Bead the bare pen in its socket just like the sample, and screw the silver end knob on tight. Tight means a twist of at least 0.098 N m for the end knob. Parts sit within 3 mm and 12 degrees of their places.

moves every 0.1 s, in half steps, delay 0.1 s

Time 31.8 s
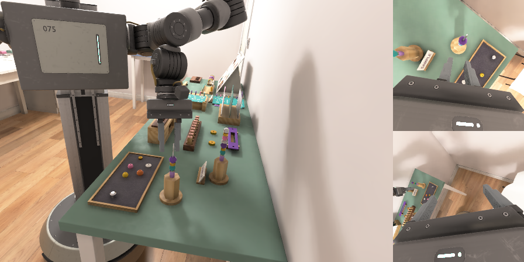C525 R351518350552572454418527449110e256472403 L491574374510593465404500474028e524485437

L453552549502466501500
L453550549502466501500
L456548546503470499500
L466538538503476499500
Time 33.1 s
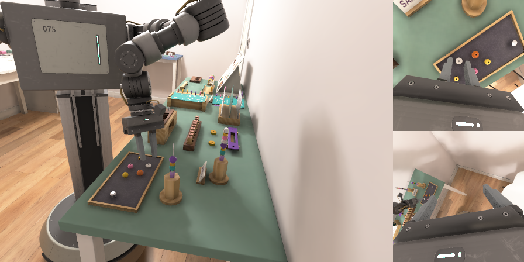C525 R351518350552572454418527449110e256472403 L475591391521594473420500440028e509492419

L502528492
L503532490e498524492
L502526492
L500514496
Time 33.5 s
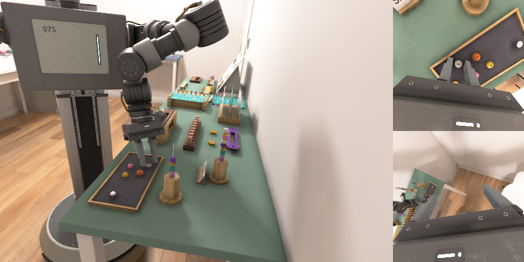C525 R351518350552572454418527449110e256472403 L475596390521594473420501439028e509496418

hold
hold
L502500501500500500473
hold
hold
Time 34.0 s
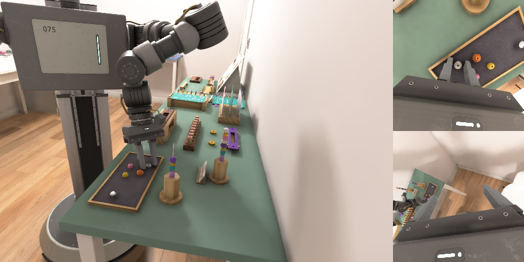C525 R351518350552572454418527449110e256472403 L475598390521594473420501440028e509497417

hold
hold
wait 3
L500482500
L501462498
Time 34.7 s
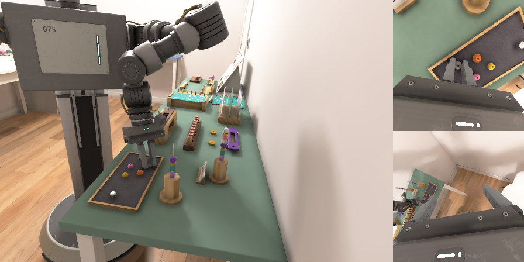C525 R351518350552572454418527449110e256472403 L475598390521594473420501440017e509497417

L507438488500504500500
L517424475500508500500
L532422458500514500500
L542424448500520500500e532454552
